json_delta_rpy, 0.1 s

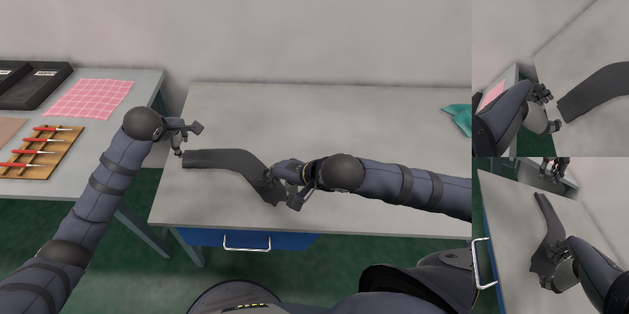R 376 -196 856, -2 -1 -100, 90 44 -2, 44, tips 15 17 124, 21 76 125, 4 77 125, -12 77 121, -28 79 109. L 563 62 899, 3 -1 -100, -97 24 -3, 46, tips 15 -16 124, 21 -77 125, 4 -78 126, -12 -78 122, -28 -80 110. Base. Head -12 52. Camera 124 -16 1374, 60 -13 -79, -21 -98 0

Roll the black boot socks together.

{"right": {"position": {"x": -1.1, "y": -0.2, "z": -7.4}, "grip": 0.47}}
